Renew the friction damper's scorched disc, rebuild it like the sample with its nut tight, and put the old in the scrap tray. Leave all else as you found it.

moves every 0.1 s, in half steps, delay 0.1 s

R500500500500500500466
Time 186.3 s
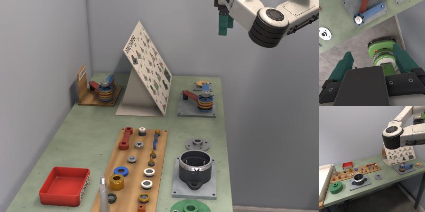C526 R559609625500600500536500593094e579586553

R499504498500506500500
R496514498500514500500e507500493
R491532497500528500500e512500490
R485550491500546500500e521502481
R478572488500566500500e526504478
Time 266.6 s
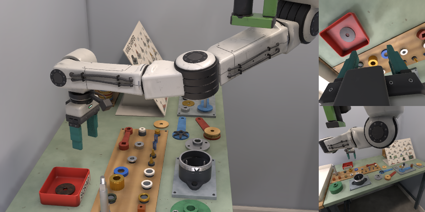C526 R450657514499600500543500590068e521592472

R578502604502514499500
R578502604500514500500
R577500603500514500500e486506519
R574500602502514499500e480504528
R576498601502514499500e475506535
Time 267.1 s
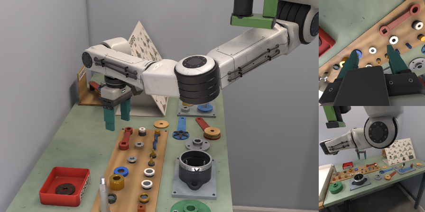C526 R471658541499600500554501584068e519594475

R577500603501516497500e473510542
R577500603501516497500e469512551
R576500601500514500500e467514560
R576500601500514500500e465510566
R576500601500514500500e464510576
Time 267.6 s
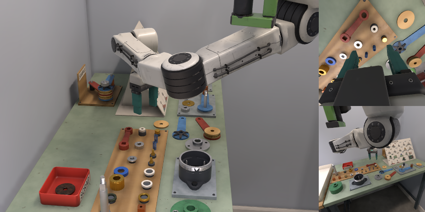C526 R491658568499600500565501576068e511597490

R574498602500514500500e467512584
R573498603502514499500e469508595
R569500605502516499500
R564500609500516500500
R557500613500516500500
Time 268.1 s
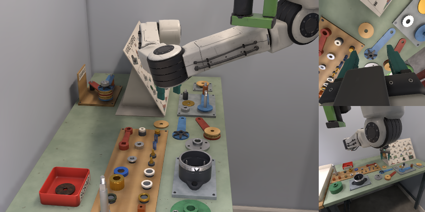C526 R512658598500600500576500565068e503600516

R551500615500516500500e490500624
R550500616502516499500e499494625
R550498616502518499500e507494620
R550498616500518500500e517496620
R550498616501516502500e525492622
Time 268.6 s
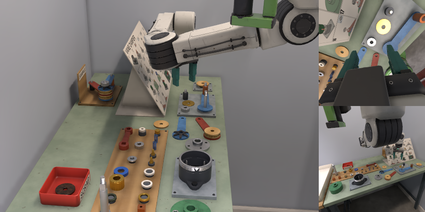C526 R526658629500600499585500552068e504599550

R550500616503516501500e533494615
R550500616502518499500e541492614
R548498617500518500500e550488613
R548500617501516502500e560484614
R548512612503516501500
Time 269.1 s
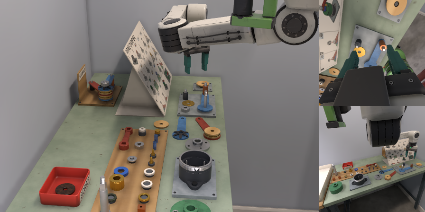C526 R540658660500600499592500539068e517596581

R544526607503516501500
R532558582501512502500
R520584552501508502500
R507578522
R500552507
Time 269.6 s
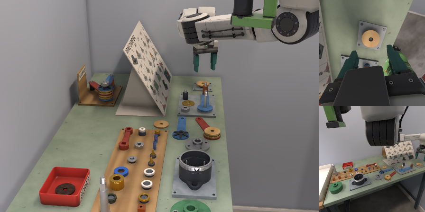C526 R548671678500600499595500530068e534602598

R496526501
hold
hold
hold
hold
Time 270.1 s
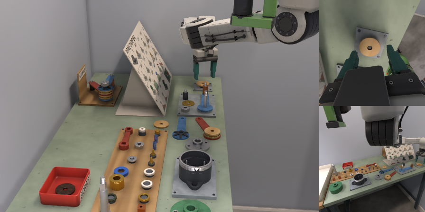C526 R547676678500600500595500530068e535603598

hold
R499498498
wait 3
R497510499
R496520498e503502501
R494528499
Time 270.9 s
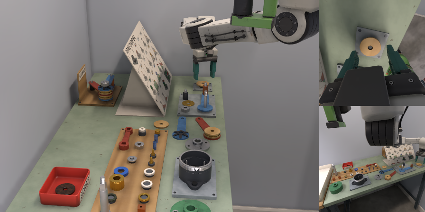C526 R547678678500600500595500530068e535604598

R494530499
R497526499
R500514500
R500504500
R500500500500500500460
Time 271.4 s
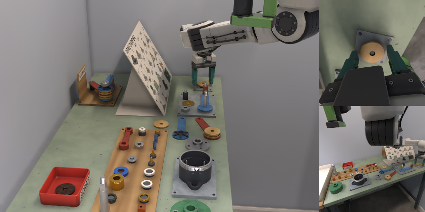C526 R546683678500600500595500530068e536606598

R500500500500500500460
R500500500500500500460
R499500498500500500460
R500498500500500500460
R500498500500500500490
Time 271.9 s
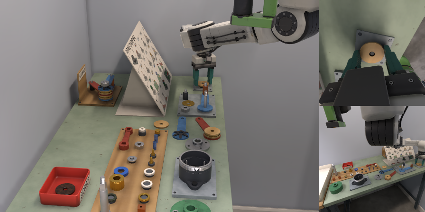C526 R546684678500600500595500530055e536606598

R500498500500500500490
R500492500500500500490
R500484500
R500472500
R502460499
R502434496
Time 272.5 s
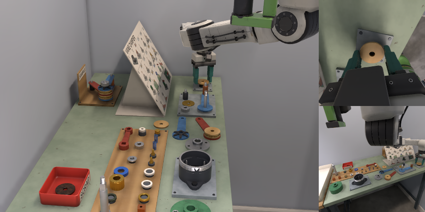C526 R546679678500600500595500530055e534604598

R500412488e467460486
R498408461e448456467
R497420430
R496450402
R497480387
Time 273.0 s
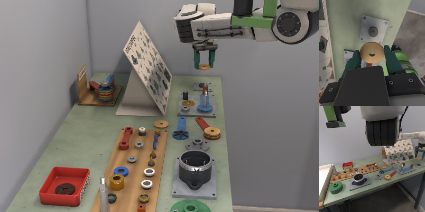C526 R545659668499600501595500530055e520596586

R499498379e441514403
R499500379e449512400
R498502377e455514395
R497502380e463514397
R498508384e472516399
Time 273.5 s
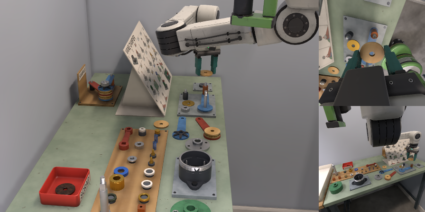C526 R544658636499600501595500530055e507599559

R500516397e480516408
R500524428e490516434
R501526461e497514463
R501518487
hold
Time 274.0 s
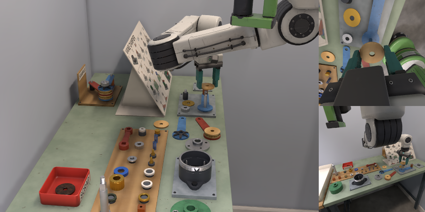C526 R544662617500600500595500530055e504603544

R500500500
hold
hold
R496502501
R491506501
R494506502
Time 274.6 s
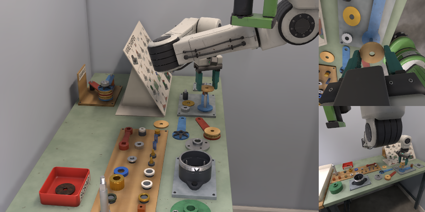C526 R543663617500600500595500530055e504603544

R498504501
R500506500
R502508499
R502510499
R500510500
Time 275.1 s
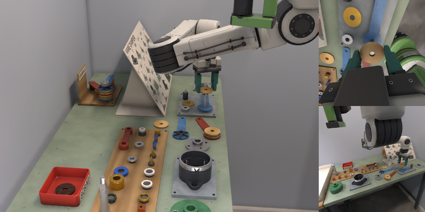C526 R543665617500600500595500530055e504604544

R500506500
hold
hold
R500506500
R500516500
R500530500
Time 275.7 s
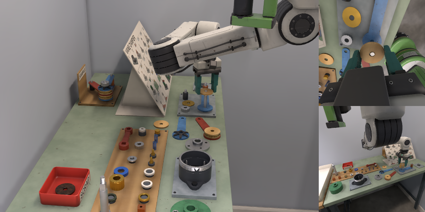C526 R543668617500600500596500530055e505606544

R500538500
R500546500
R500554500
R500540500e505514497
R500530500
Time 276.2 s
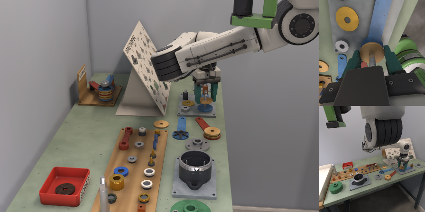C526 R543679617500600500596500530055e507611543

R498520501
R500510500
R500504500
R500500500502500499510
R500500500502500499509
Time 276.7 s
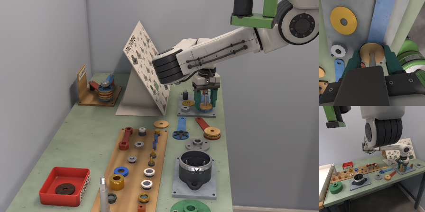C526 R543682617500600500596500530055e507612543

R500500500500500500500
hold
hold
hold
R500496500
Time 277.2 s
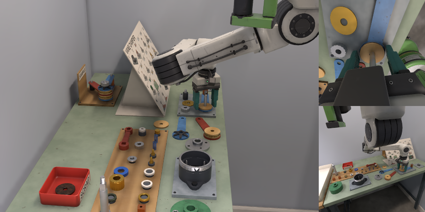C526 R543682617500600500596500530064e508612543

R500486500
R500470500
R500448500
R500430500
R500424500e484458505
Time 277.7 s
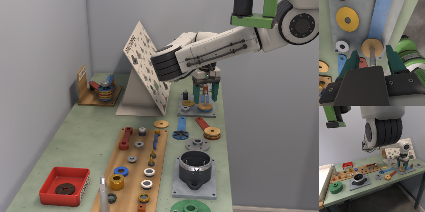C526 R543672617500600500595500530064e506608543

R497426502500498500497
R480438520500488500500
R457458540500476500500
R439492557500466500500
R434528563500462500500e509506535
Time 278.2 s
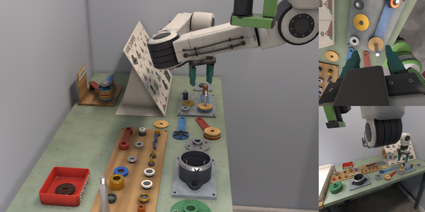C526 R533660626500600500588500547061e504601547

R451568549500472500500
R473590525500486500500
R491580508
R498552501501498502500
R500524500
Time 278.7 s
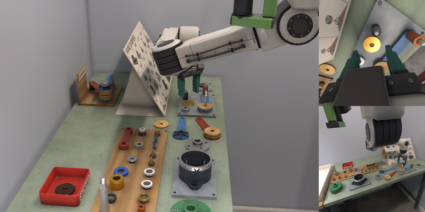C526 R527677631500600500583500556061e508609551

R500508500
hold
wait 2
R500508500
R500520500
R500530500e504508502
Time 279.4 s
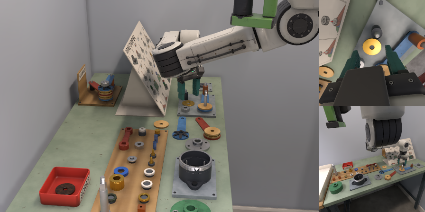C526 R527679631500600500583500556061e509611551

R502532499
R500524500
R500514500
hold
hold
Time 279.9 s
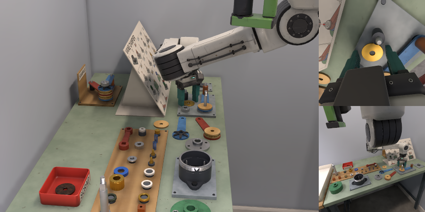C526 R527685631500600500583500556061e510613552

R500498500500500500460
R500498500500500500460
R500500500500500500460
hold
R502500499500500500460
R502498499500500500460
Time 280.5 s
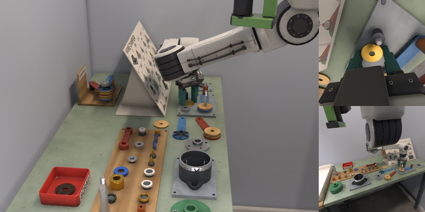C526 R527685631500600500583500556049e510613552

R500498500500500500490
R500492500500500500490
R500484500500500500490
R500472500
R500458500
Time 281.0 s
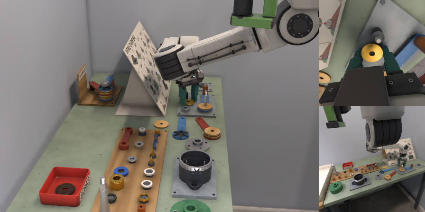C526 R527681631500600500583500556049e509612551

R502432499
R507408496e482454498
R521400481e479450490
R541412461e481460479
R560450442e489486469
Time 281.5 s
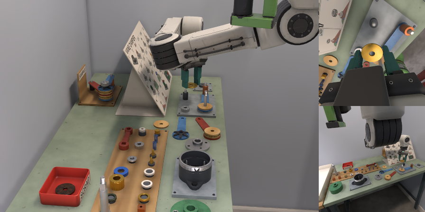C526 R533659626500600501583500556049e504602549

R570490435e497510466
R554518450
R528526474
R511520491
hold
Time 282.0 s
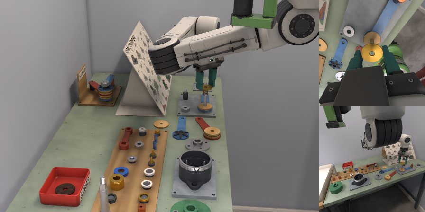C526 R543662617500600500583500556049e505605543

hold
hold
R499504503
R499508503
R500510500
R500510500
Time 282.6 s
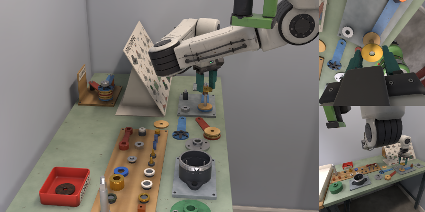C526 R543664617500600500583500556049e505606543

R500510500
R500510500
R500506500
hold
hold
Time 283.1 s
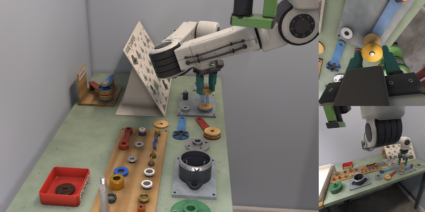C526 R543666617500600500583500556049e505607543

R500506500
R500514500
R500524500
R500534500
R500542500
R500542500e506514498
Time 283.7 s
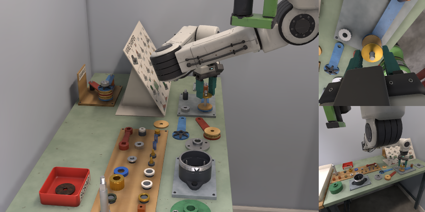C526 R543672617500600500583500556049e507611542

R500536500
R500528500
R500518500
R500510500
hold
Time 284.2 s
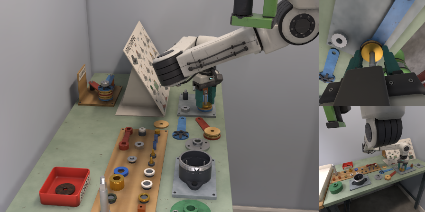C526 R543680617500600500583500556049e508614542

R500500500500500500510
R500500500500500500509
hold
hold
hold
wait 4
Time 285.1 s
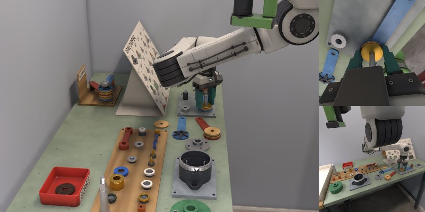C526 R543680617500600500583500556058e508614542

hold
R500498500
R500488500
R500474500
R500452500
R500436500
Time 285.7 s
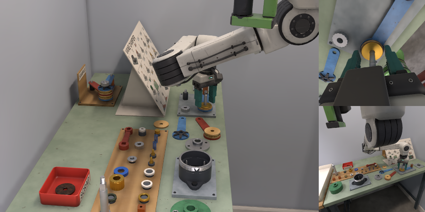C526 R543677617500600500583500556058e507612542

R502428499e486462507
R495430496500500500510
R471440481
R439456461
R412474446
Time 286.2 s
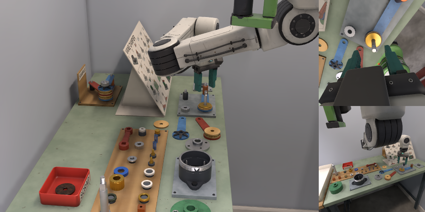C526 R536659613500600500583500556058e503603537

R399492437e493478406
R394500433e499478407
R394504433
R401522436
R410546444
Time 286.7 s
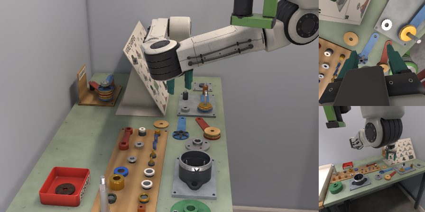C526 R511658598500600500583499556068e503599514

R440578463e516528466
R470596479e517540489
R491582494e514538500
R499554498
R500526500
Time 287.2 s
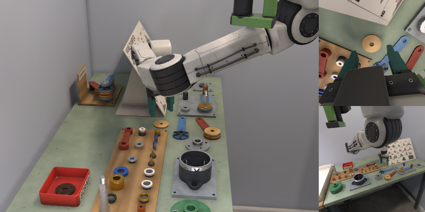C526 R500679591500600500583500556068e507608509

hold
hold
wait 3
R501500502
hold
hold
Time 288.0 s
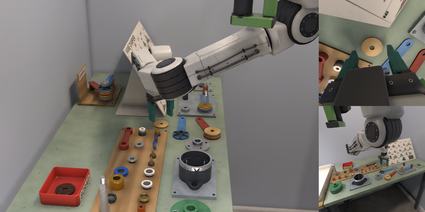C526 R500680591500600500583500556068e507608509

hold
R502508499
R502518499
R500528500
R500532500
R503524501
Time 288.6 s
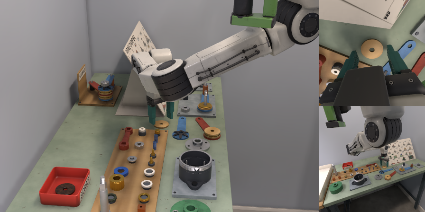C526 R500685591500600500583500556068e509611510

R500514500
hold
R500500500500500500460
R502498499500500500460
R502500499500500500460
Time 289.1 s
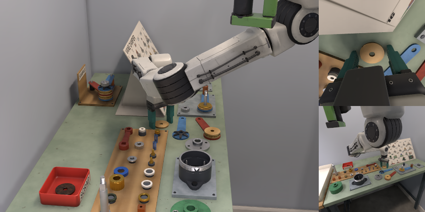C526 R500687591500600500583500556068e509612510

R500500500500500500460
R501500502500500500460
R501500502500500500490
R500498500500500500490
R500492500500500500490
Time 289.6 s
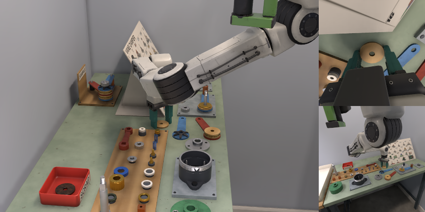C526 R500688591500600500583500556055e509612510

R500484500
R502472499
R500458500e489474498
R500430500e483458497
R505404504
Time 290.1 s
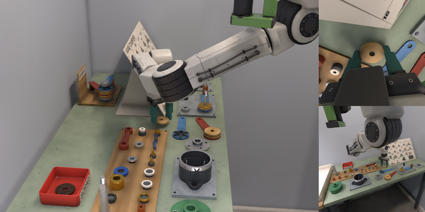C526 R500678591500600500583500556055e507607509

R524394515
R550402532
R580436548e482476553
R599470559e486494574
R608492566e492508586
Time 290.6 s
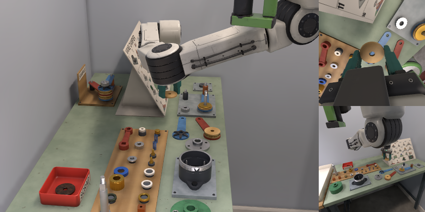C526 R516658600500600500583500556055e502599519

R609500567e499516597
R606506567e504520598
R597514561e511522593
R568522541
R539526522
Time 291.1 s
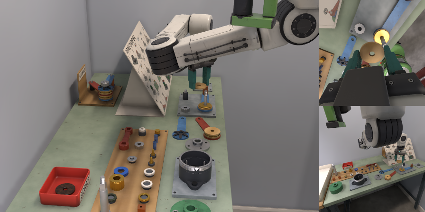C526 R540659615500600500583500556055e504604542

R515518509
hold
hold
hold
R499502498
R499506498
